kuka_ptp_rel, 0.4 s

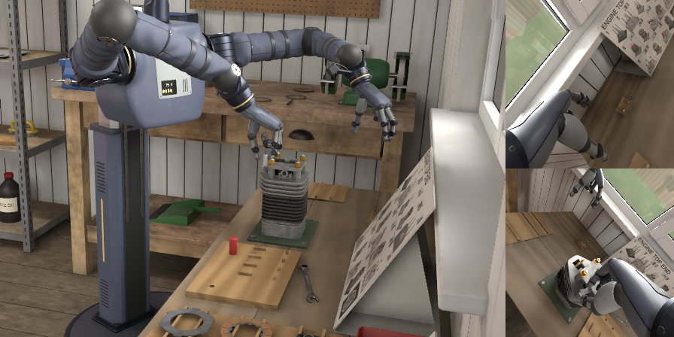R joints 117 29 -120 121 69 -39 59, 455 -7 187, 0 -1 -100, 70 72 -1, 5, tips 15 32 125, 15 61 125, 6 43 74, -10 40 66, -21 39 59. L joints 105 70 -104 109 70 -59 43, 555 331 208, -1 0 -100, -100 4 1, 94, tips 15 8 124, 24 -101 125, 6 -101 125, -10 -41 66, -21 -39 60. Torso joints 639. Base. Camera 1395 -1182 608, -61 74 -29, 76 65 4

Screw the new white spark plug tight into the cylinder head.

R: PTP_REL {A1 -6.24, A2 4.10, A3 5.20, A4 -7.12, A5 28.31, A6 3.76, A7 -51.78}
R: GRIP(6.8)
R: SET_index({index_x -0.9, index_y 1.6, index_z 0.7})
L: PTP_REL {A1 -0.07, A2 -0.15, A3 -0.03, A4 -0.06, A5 -0.09, A6 0.02, A7 0.12}
